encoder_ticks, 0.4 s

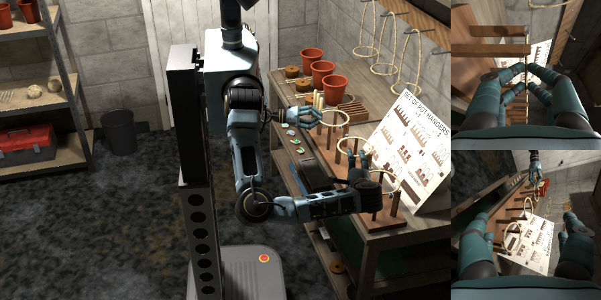R joints -7 52 -1 102 118 -78 -74, 391 -215 1010, 4 92 -39, 20 37 91, 112, tips 19 -66 131, 19 66 131, -19 66 131, -19 -66 131. L joints 12 66 -87 96 -91 -72 -29, 390 318 876, 99 -15 -2, 2 -1 100, 1, tips 18 9 131, 19 -8 131, -19 -8 131, -19 10 130. Torso joints 795. Base. Camera 50 -1322 1931, -3 81 -59, 100 -1 -7
1971,2644,2034,3214,3395,1159,1204,112,19,-66,131,19,66,131,-19,66,131,-19,-66,131,2183,2803,1057,3137,1012,1234,1720,1,18,9,131,19,-8,131,-19,-8,131,-19,10,130,795,0,0,2048

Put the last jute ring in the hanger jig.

1971,2644,2034,3214,3395,1159,1204,112,19,-66,131,19,66,131,-19,66,131,-19,-66,131,2183,2803,1057,3137,1012,1234,1721,23,18,20,131,19,-19,131,-19,-19,131,-19,20,131,795,0,0,2048
